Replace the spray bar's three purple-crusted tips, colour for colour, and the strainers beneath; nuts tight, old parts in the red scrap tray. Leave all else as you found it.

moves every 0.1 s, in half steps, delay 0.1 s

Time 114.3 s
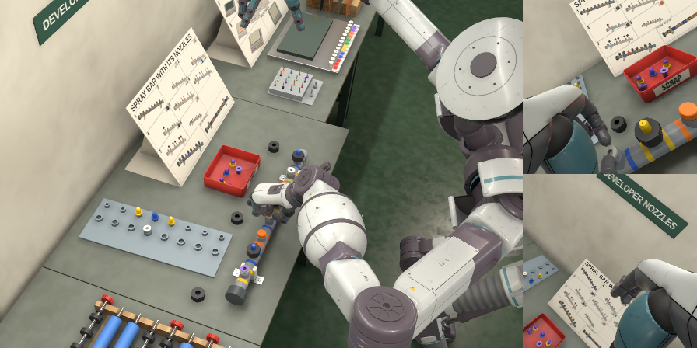C547 R517727592500600500400500509119t521486652i530630654m506630655e589738671 L522833517498600504594503466010t524464633i527423636m509445579e570755393

Lt500501501m500501510
Lt500497500m500500508
Lm500500506
hold
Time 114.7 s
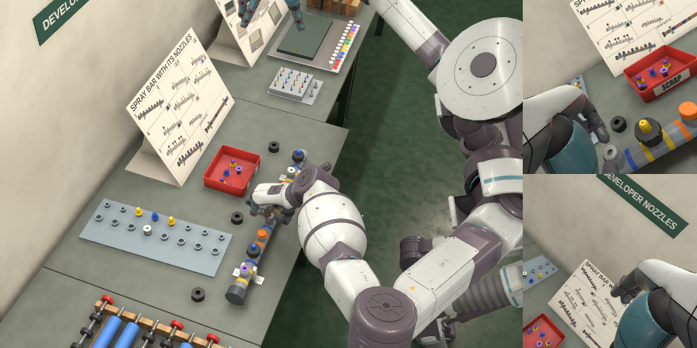C547 R517727592500600500400500509119t521486652i530630654m506630655e589738671 L522833517498600504594503466013t524466634i526419636m509446590e570755393

hold
L500472500e507480496
L498444494e515470493
L490432469499500503500e537470472
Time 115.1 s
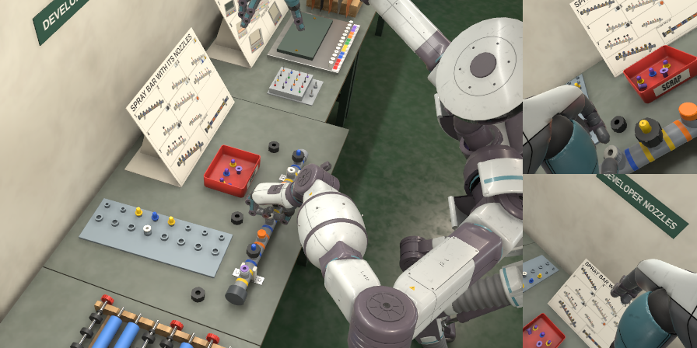C547 R516727592500600500400500509119t521486652i530630654m506630655e589739671 L521829516498600504594503466012t524465633i526419636m509446592e571752392

L480442439
L472466411498500501500m500499501
L463488396498500501500e576518437
L460498393499500503500e579524441
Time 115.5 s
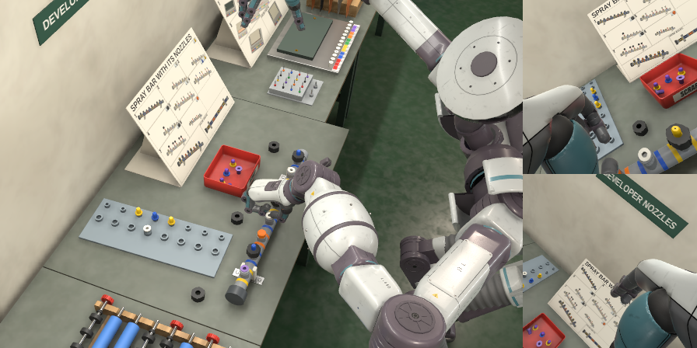C547 R517727592500600500400500509119t521486652i530630654m506630655e589738671 L517819502497600503594504466012t524464633i526419636m509446593e585752381

L463500393499500503500e577528446
L464502395498500504500e569530456
L468508404e560526464
L477524430e542520476
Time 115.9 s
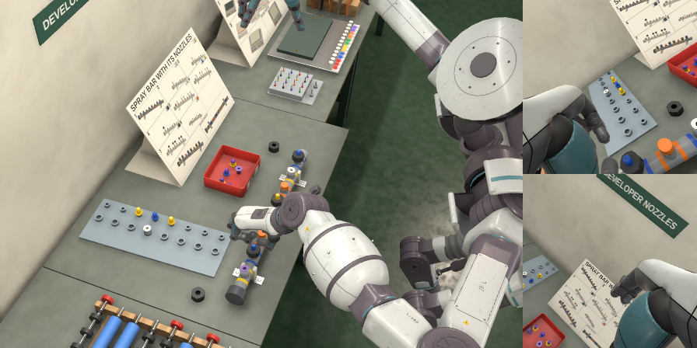C547 R517727592500600500400500509119t521486652i530630654m506630655e589738671 L508819480495600503594506466012t524464633i526419636m509445593e600758371

L485534457498500501500
L493524481
hold
L500500500
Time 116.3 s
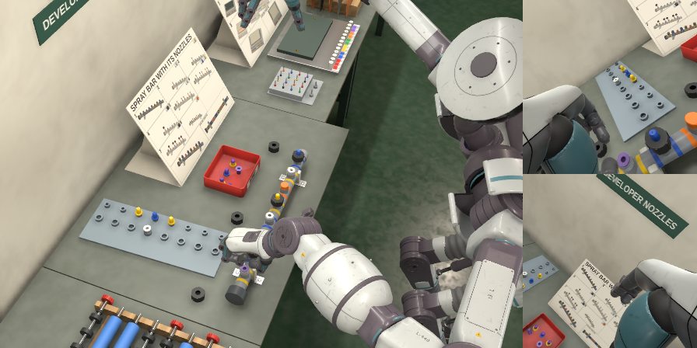C547 R517727592500600500400500509119t521486652i530630654m506630655e589738671 L506825472494600502594506466012t524464633i526419636m509445593e603761369

hold
L500504500
L500516504
L504530510
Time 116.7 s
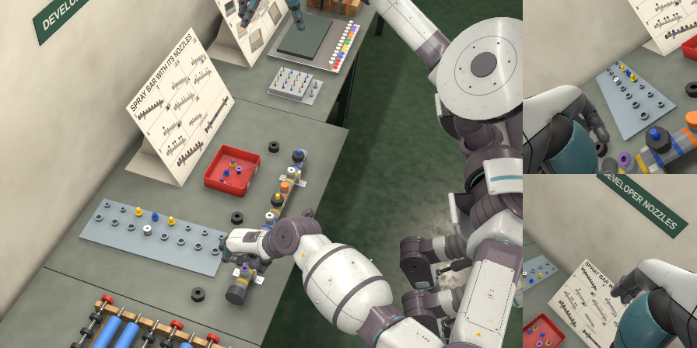C547 R517727592500600500400500509119t521486652i530630654m506630655e589738671 L506825472494600502594506466012t524464633i526419636m509445593e603761369

L504534510
L502530506
L502524503
L500514500
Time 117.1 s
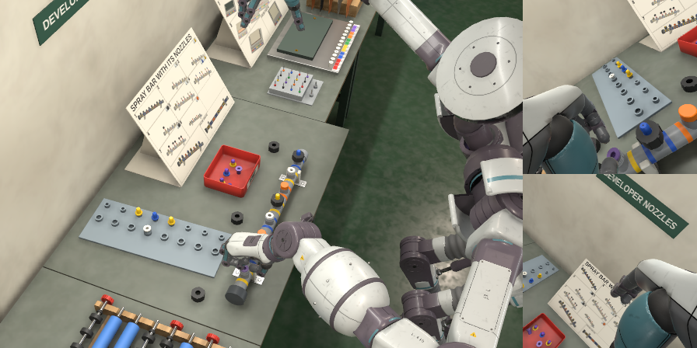C547 R517727592500600500400500509119t521486652i530630654m506630655e589738671 L506832473494600502594506466012t524464633i526419636m509445593e601763370

L500506500
hold
Lt500499500i500502500
Lt500496500i501505500
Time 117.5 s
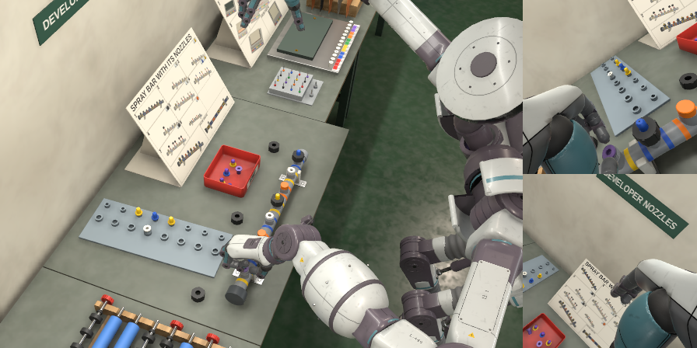C547 R517727592500600500400500509119t521486652i530630654m506630655e589738671 L506833474494600502594506466011t524464633i526420636m509445593e601763370

Li501505500
Li501505500
Lt500502500i501505500
Li500505500
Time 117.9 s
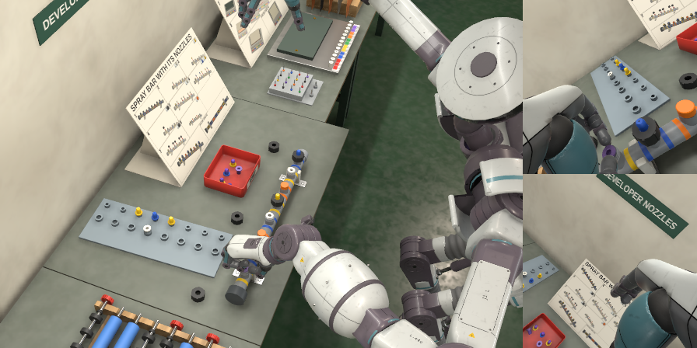C547 R517727592500600500400500509119t521486652i530630654m506630655e589738671 L506833473494600502594506466006t524462634i527426636m509445593e601763370

L500502500i500502500
Lt500497499i500502499m500500499
Lt500495498i500503498m500500496
Lt501494498i501505497
Lm500500496
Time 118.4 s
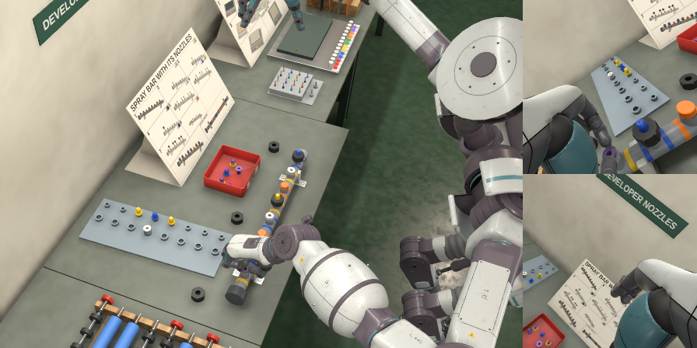C547 R517727592500600500400500509119t521486652i530630654m506630655e589738671 L506833474494600502594506466006t524462633i527427636m509445591e601763370

Lt500494498i501506497m500500496
Lm500500496
Lm500500496
Lm500500496
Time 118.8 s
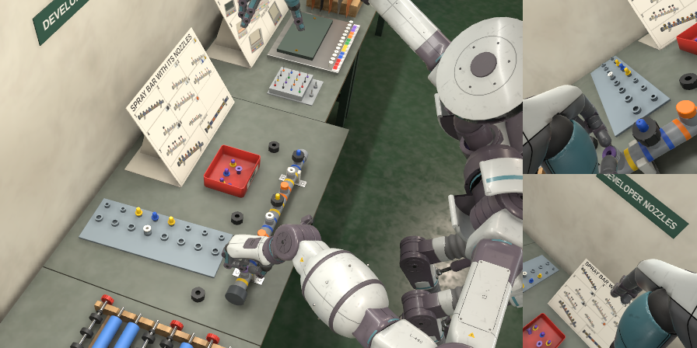C547 R517727592500600500400500509119t521486652i530630654m506630655e589738671 L506833474494600502594506466006t524462633i527427635m509445586e601763370

hold
Lm500500496
L500500500
hold
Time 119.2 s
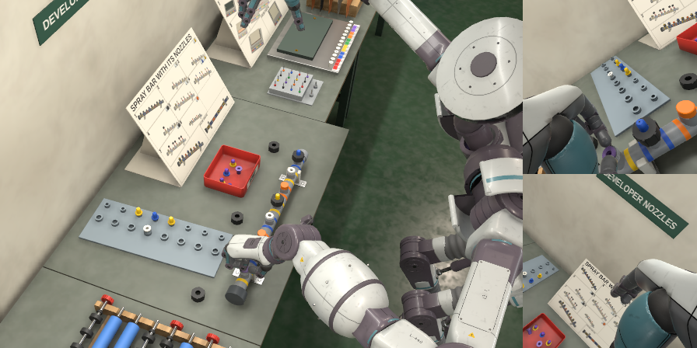C547 R517727592500600500400500509119t521486652i530630654m506630655e589738671 L506833474494600502594506466006t524462633i527427635m509445581e601763370

L500498500m500499498
L502496499t500496498i501505498
L502494499t500497499i500503499m500500501
L500492500m500501503
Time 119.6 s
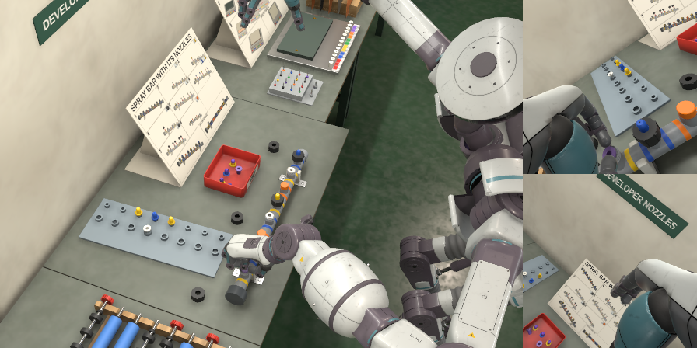C547 R517727592500600500400500509119t521486652i530630654m506630655e589738671 L506832473494600502594506466006t524462633i527427635m509444579e601763370

L500488500
L500482500m500500502
L500476500m500500502
L500470500e503486501
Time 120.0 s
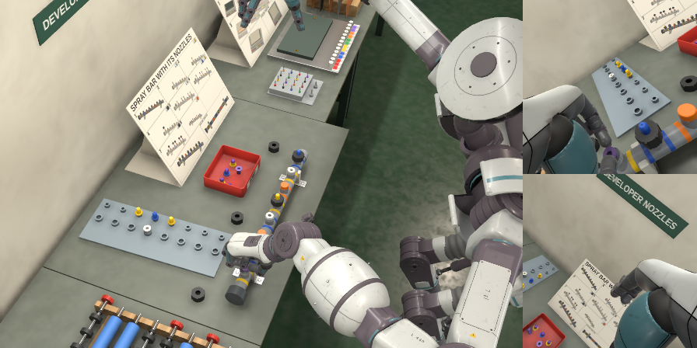C547 R517727592500600500400500509119t521486652i530630654m506630655e589738671 L506829473494600502594506466005t524462633i527427636m509445582e602762369

L500470500
L500480500
hold
hold
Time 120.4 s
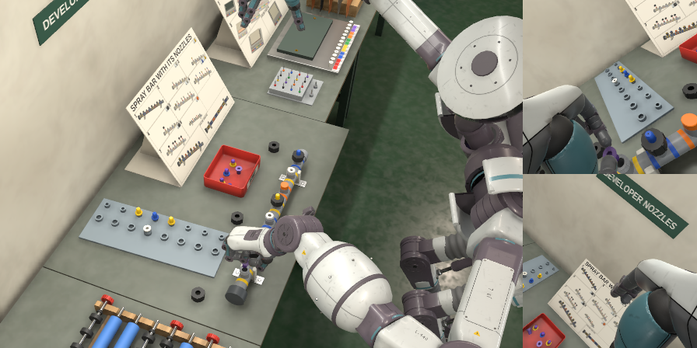C547 R517727592500600500400500509119t521486652i530630654m506630655e589738671 L506824473494600502594506466005t524462633i527427636m509445583e602760369

hold
L499474506
L499450517
L499452550500502500500e463472524
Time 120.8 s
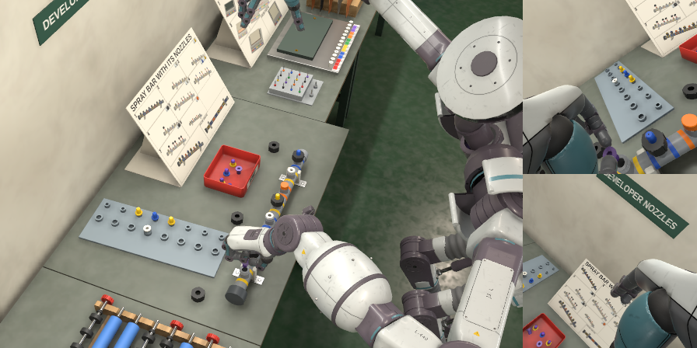C547 R517727591500600500400500509119t521486652i530630654m506630655e589738671 L506821474494600502594506466005t524462633i527427636m509445583e601759370

L498472587500504500500e434464542
L495490608499506498500e417460555
L493496613500506500500e414466562
L494500615500506500500e412470570
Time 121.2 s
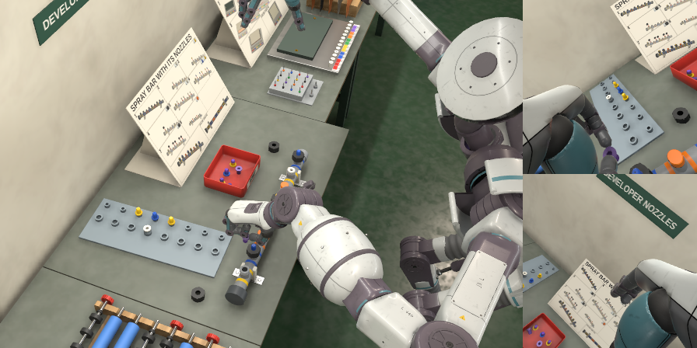C547 R517727592500600500400500509119t521486652i530630654m506630655e589738671 L506816492495600502593506463005t524462633i527427636m509445583e585751381

L496500614500506500500e416474572
L495500612501506502500e420478576
L495500612501506502500e424482581
L496498614500508500500e428480584
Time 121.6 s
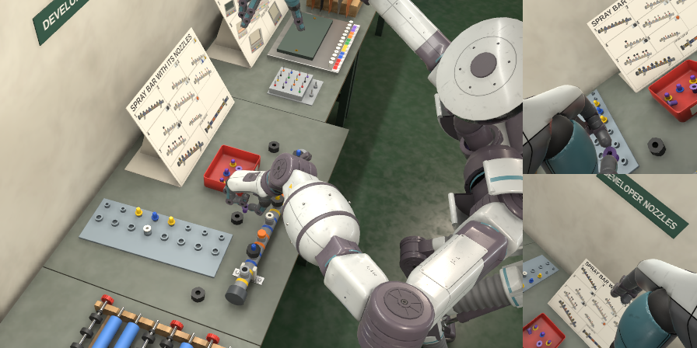C547 R517727592500600500400500509119t521486652i530630654m506630655e589738671 L505816516494600502591506459005t524462633i527427636m509445583e568746397

L496500614500508500500e431484589
L498500613501506502500e436488590
L497500611501506502500t501496498i501504498e441490594
L495498612501506502500t501497499i501503499m500500499e447490595
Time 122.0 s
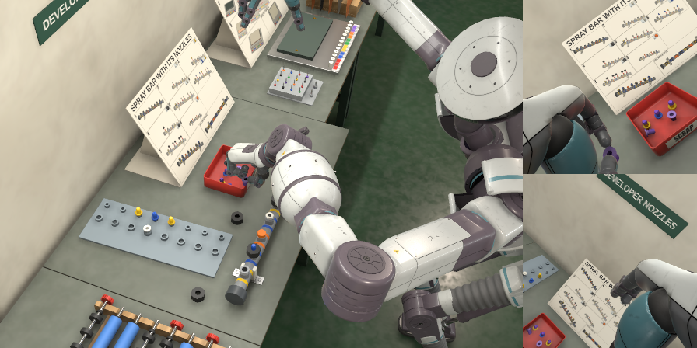C547 R517727592500600500400500509119t521486652i530630654m506630655e589738671 L504816541495600502589506455005t524462633i527427636m509445583e554743417

L495500612503506501500e452492599
L495500612503506501500e456496599
L497502611501506502500t500496498i500504498m500500499e460498598
L497518604501506502500t500495498i500505498m500499498e464510593
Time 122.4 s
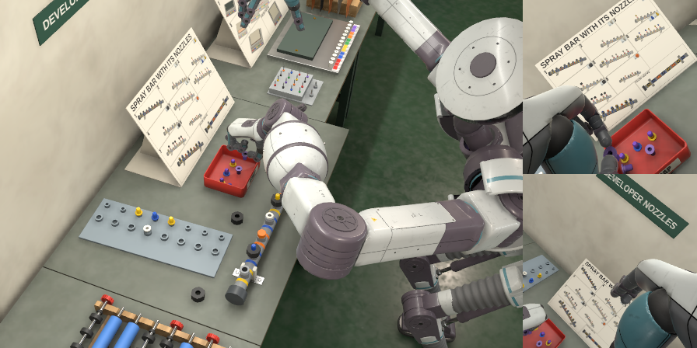C547 R517727592500600500400500509119t521486652i530630654m506630655e589738671 L503816565495600503587506451005t525462633i527427636m509445582e544741439

L496536588501506502500i501505497m500499497e470522583
L496548557t500494498i501506497e478530554
L498548527501502502500e486532526
L500532507e493524507
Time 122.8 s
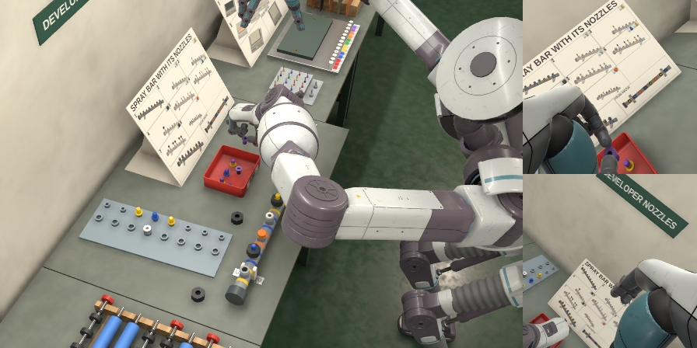C547 R517727592500600500400500509119t521486652i530630654m506630655e589738671 L503823581495600502585506448005t524462633i527427636m509444579e539746452

L500512500t500495498i501505498e499506498
Lt500497498i500503498e501500497
Lt500497499i500503499m500501502
L499504498m500501503
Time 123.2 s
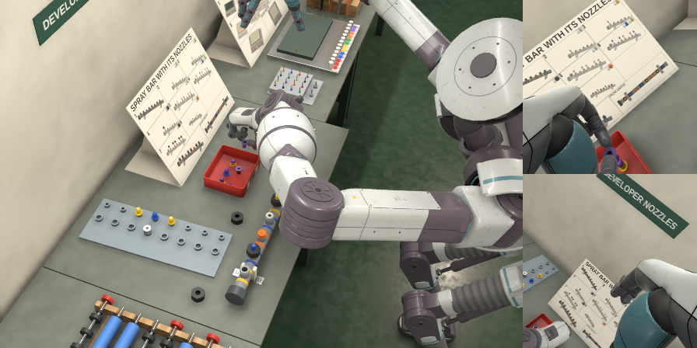C547 R517727592500600500400500509119t521486652i530630654m506630655e589739671 L503826581494600503585506448006t524462633i527427636m509444579e539747452

L502522496m500501503
L507542496m500500502
L505554497e494528499
L502554499e494526506
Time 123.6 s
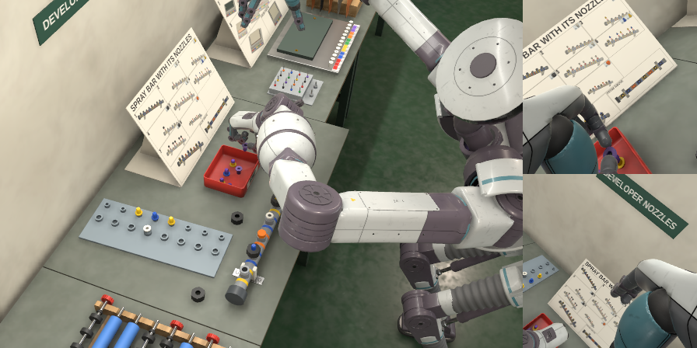C547 R517727591500600500400500509119t521486652i530630654m506630655e589738671 L504832581494600503585506448005t524462634i527427636m509445583e538752452

L502542499e496522500
L502530499t500498499i500502499m500500501e497518502
L499514498t500499500i500501500m500500501
Lt500501500i500499500m500500499
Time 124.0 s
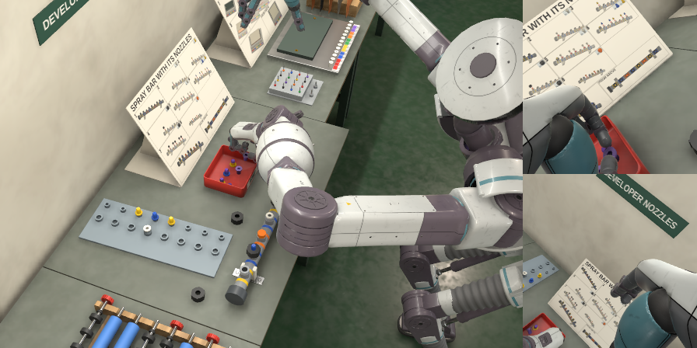C547 R517727592500600500400500509119t521486652i530630654m506630655e589738671 L504840581494600503585506448005t524462634i527427636m509445583e537755453

Lm500500499
Lt500502500i500498500
Lt500503500i499494500m500501504
Lt500502500i499495499m500500507
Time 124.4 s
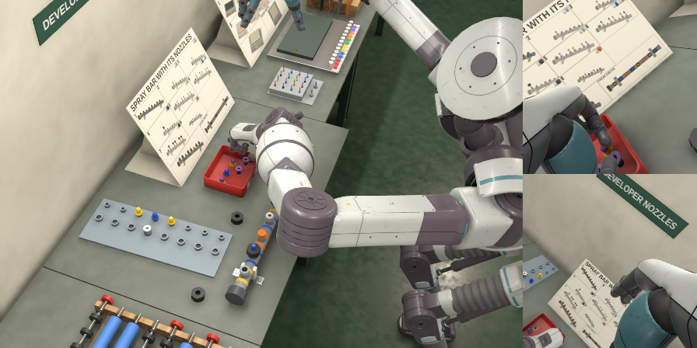C547 R517727592500600500400500509119t521486652i530630654m506630655e589738671 L504840581494600503585506448007t524463633i527425636m509445583e537755453

L500500500t500499500m500500507
L500492500t500499500i500498500m499500506
L500468500t500500499i500498500
L500438500t500501500e507464493
